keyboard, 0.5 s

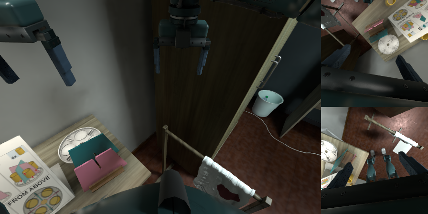R 52 203 367, 0 100 0, 100 0 -7, 110. L -237 147 233, 0 100 0, -100 0 7, 110. Base. Head 4 44. Camera 626, 0 70 72, 100 0 0

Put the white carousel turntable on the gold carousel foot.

B 3 -1 -0.9
